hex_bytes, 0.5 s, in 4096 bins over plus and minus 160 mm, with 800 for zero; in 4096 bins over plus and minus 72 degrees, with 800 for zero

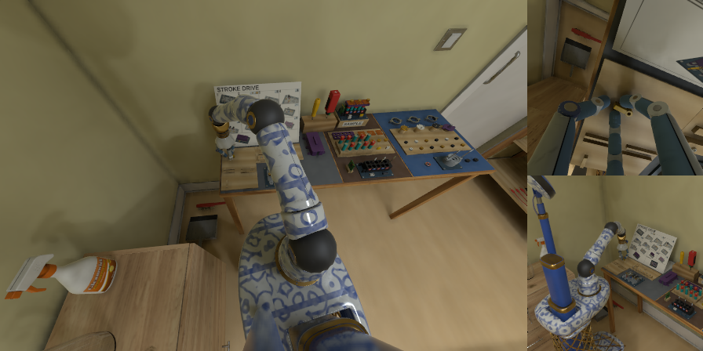R -181 713 583, 0 100 0, 100 0 -5, 18, tips 0 -17 146, 14 8 147, -15 8 147. Base. Head -14 57. Camera 728, 0 84 54, 100 0 0

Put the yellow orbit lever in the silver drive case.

8057FB802800800800FEB8008688017C27DF8038437DF802800800800800800
